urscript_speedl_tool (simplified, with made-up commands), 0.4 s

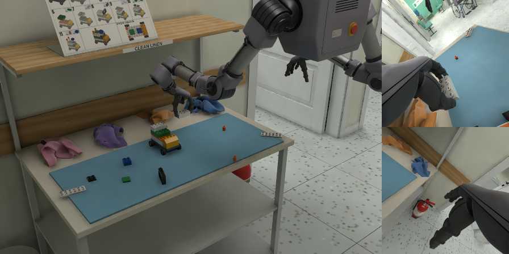R 504 697 1938, 0 100 0, -61 0 80, 96, tips 15 -12 123, 26 105 124, 5 106 125, -16 106 122, -40 102 103. L -47 797 1761, -1 100 0, -80 0 -60, 57, tips 14 -11 124, 24 -84 125, 5 -84 125, -12 -43 56, -28 -40 51. Base. Camera 935, -1 44 90, 100 1 0

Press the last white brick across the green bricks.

right: speedl(in_tool([0.000, 0.000, 0.000, 0.00, 0.00, 0.00]), a=5)
right: rq_move(0)
right: set_thumb([0.000, 0.000, 0.000])
right: set_index([0.000, 0.000, 0.000])
right: set_middle([0.000, 0.000, 0.000])
right: set_ring([0.000, 0.000, 0.000])
right: set_little([0.000, 0.000, 0.000])
left: speedl(in_tool([0.000, 0.000, 0.000, 0.00, 0.00, 0.00]), a=5)
left: rq_move(142)
left: set_thumb([0.000, 0.000, 0.000])
left: set_index([0.000, 0.000, 0.000])
left: set_middle([0.000, 0.000, 0.000])
left: set_ring([0.000, 0.000, 0.000])
left: set_little([0.000, 0.000, 0.000])
set_base([-0.037, 0.241, 0.000])
